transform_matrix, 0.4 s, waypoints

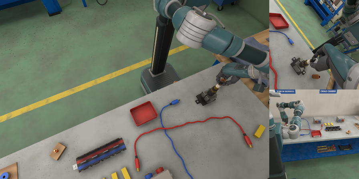R 517 -76 1005, 0 0 -100, -92 -40 0, 2, tips 13 34 125, 16 58 125, 7 44 65, -10 42 58, -22 41 53. Base. Camera 667 -576 1608, -43 16 -89, 41 91 -3
matrix: 0.399 -0.917 0.002 0.517 -0.917 -0.399 -0.003 -0.076 0.003 -0.001 -1.000 1.005; gripper: 0.002; thumb: 0.013 0.034 0.125; index: 0.016 0.058 0.125; middle: 0.007 0.044 0.065; ring: -0.010 0.042 0.058; little: -0.022 0.041 0.053
base: 0.000 0.000 0.000

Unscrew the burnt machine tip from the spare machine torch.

matrix: 0.969 -0.246 0.000 0.515 -0.246 -0.969 -0.013 -0.077 0.004 0.012 -1.000 1.006; gripper: 0.000; thumb: 0.017 0.048 0.120; index: 0.018 0.047 0.121; middle: 0.007 0.045 0.063; ring: -0.010 0.043 0.057; little: -0.022 0.042 0.052
base: 0.000 0.000 -0.001
